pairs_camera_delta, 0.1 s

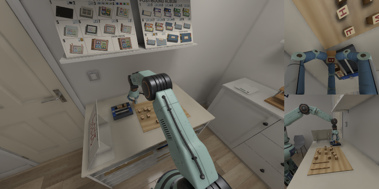R -73 63 887, -4 71 70, -62 54 -57, 25, tips 0 -21 132, 17 9 132, -18 10 132. Base. Camera 722, 0 -76 -65

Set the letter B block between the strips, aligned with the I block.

position x=-50 y=+17 z=-13 rotation rx=+1.0 ry=-15.2 rz=-14.5 grip=-15 thumb thumb_x=+0 thumb_y=+6 thumb_z=-3 index index_x=-9 index_y=-5 index_z=-6 middle middle_x=+10 middle_y=-6 middle_z=-6 | base forward=+0 left=+0 turn_left=+0.0
